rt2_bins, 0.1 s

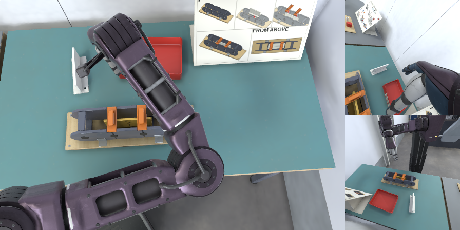R 318 -448 419, 0 0 -100, 100 0 0, 81, tips 13 -11 103, 20 89 104, 5 90 105, -9 34 56, -18 33 50. Base. Camera -66 -384 1006, 29 -18 -94, -55 -84 -1

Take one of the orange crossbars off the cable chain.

0 129 128 128 128 128 128 0 128 128 128 128 128 128 128 128 128 128 128 128 128 128 128 137 121 137
